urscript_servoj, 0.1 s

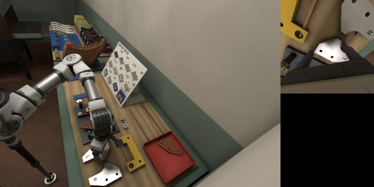R joints -44 104 85 130 76 85 -49, 573 -140 34, -1 0 -100, -61 -79 0, 95. Torso joints 570. Base. Camera 533 -443 649, 39 65 -65, 91 -40 15
servoj([-0.7646, 1.8105, 1.4794, 2.2678, 1.3215, 1.4862, -0.8472])
rq_move(34)
set_torso([0.570])
set_base([0.000, 0.000, 0.0000])

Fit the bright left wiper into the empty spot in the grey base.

rq_move(127)
set_base([0.000, 0.000, -0.0001])
